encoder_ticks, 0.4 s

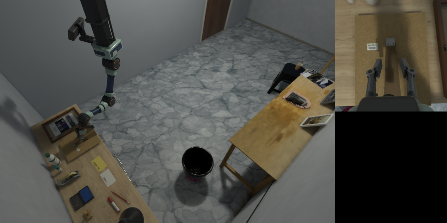R joints -89 23 90 -12 -86 23, 65 570 860, 23 44 -87, 89 -45 0, 47. Torso joints 245. Base. Camera -958 984 2248, 25 -56 -79, -92 -40 -1
1041,2313,3071,1907,1071,2311,47,245,0,0,2048

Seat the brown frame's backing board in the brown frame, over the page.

1044,2316,3049,1910,1091,2310,47,245,0,0,2048
